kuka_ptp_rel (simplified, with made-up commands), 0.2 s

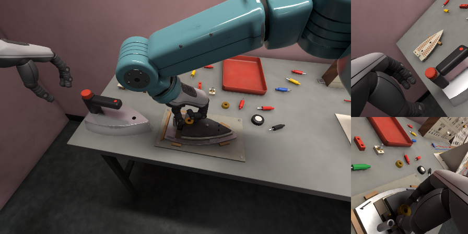R joints 125 3 -113 94 101 -104 168, 488 -74 849, 0 0 -100, 11 -99 0, 11, tips 16 29 124, 15 65 125, 6 44 74. L joints 101 63 -68 118 75 -76 34, 546 244 937, 0 0 -100, -94 35 0, 38, tips 15 -20 125, 24 -73 126, 7 -74 126. Torso joints 158. Base. Camera 213 -8 1204, 63 -7 -77, -10 -99 0

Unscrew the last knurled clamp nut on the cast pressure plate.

R: PTP_REL {A1 0.33, A2 0.65, A3 0.05, A4 1.90, A5 -1.65, A6 0.80, A7 -1.87}
R: GRIP(6.5)
R: SET_thumb({thumb_x 0.1, thumb_y 1.3, thumb_z 0.0})
R: SET_index({index_x 0.0, index_y -2.1, index_z 0.1})
